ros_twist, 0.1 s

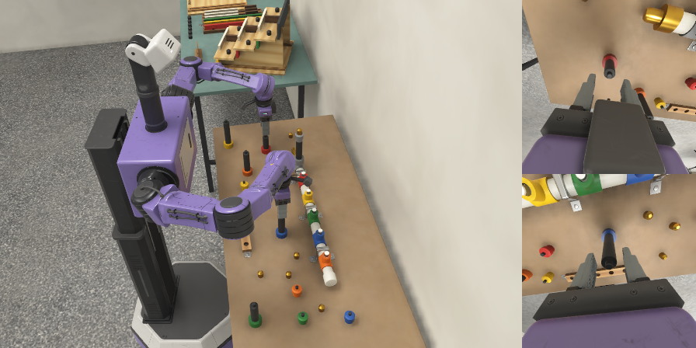R 434 -81 937, 0 0 -100, 15 -99 0, 48. L 372 376 926, 0 0 -100, 15 -99 0, 48. Base. Camera 435 -1176 2146, -4 72 -69, 100 2 -4

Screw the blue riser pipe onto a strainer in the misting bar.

right_twist: {linear: {x: 0.000, y: 0.000, z: 0.000}, angular: {x: 0.00, y: 0.00, z: 0.00}}
right_gripper: {position: 0.008}
left_twist: {linear: {x: 0.000, y: 0.000, z: 0.000}, angular: {x: 0.00, y: 0.00, z: 0.00}}
left_gripper: {position: 0.048}
cmd_vel: {linear: {x: 0.000, y: 0.000}, angular: {z: 0.00}}
